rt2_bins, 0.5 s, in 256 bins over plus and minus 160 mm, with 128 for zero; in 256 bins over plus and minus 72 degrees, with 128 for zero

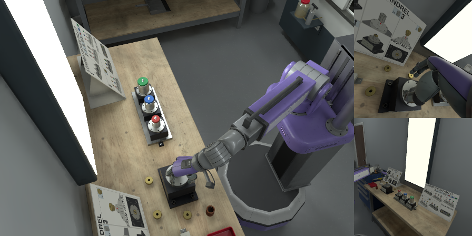R 636 225 1047, 0 -1 -100, 94 -34 1, 47, tips 15 16 122, 24 78 123, 6 79 123, -8 31 78, -18 32 70. Base. Camera 767 658 2092, -15 -56 -82, -97 26 0

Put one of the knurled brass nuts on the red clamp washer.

0 124 179 63 128 128 128 125 128 128 128 128 128 128 128 128 128 128 128 128 128 128 128 128 128 128
